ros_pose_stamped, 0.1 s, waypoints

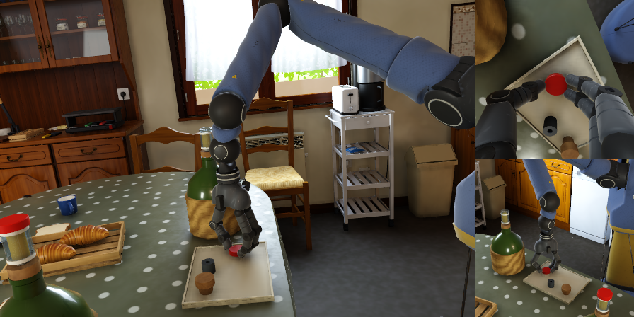R 584 -472 33, 0 0 -100, -52 86 0, 35, tips 0 -29 176, 15 29 178, -15 29 178. Camera 873 446 518, -32 -91 -25, -93 35 -10
pose: {position: {x: 0.5840, y: -0.4716, z: 0.0331}, orientation: {x: 0.269, y: -0.963, z: 0.001, w: 0.002}}
gripper: {position: 0.0351}
thumb: {thumb_x: 0.0000, thumb_y: -0.0287, thumb_z: 0.1760}
index: {index_x: 0.0152, index_y: 0.0290, index_z: 0.1778}
middle: {middle_x: -0.0152, middle_y: 0.0287, middle_z: 0.1776}

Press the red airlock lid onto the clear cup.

pose: {position: {x: 0.5805, y: -0.4810, z: 0.1031}, orientation: {x: 0.269, y: -0.963, z: 0.004, w: 0.001}}
gripper: {position: 0.0203}
thumb: {thumb_x: 0.0000, thumb_y: -0.0205, thumb_z: 0.1734}
index: {index_x: 0.0152, index_y: 0.0211, index_z: 0.1767}
middle: {middle_x: -0.0152, middle_y: 0.0222, middle_z: 0.1760}
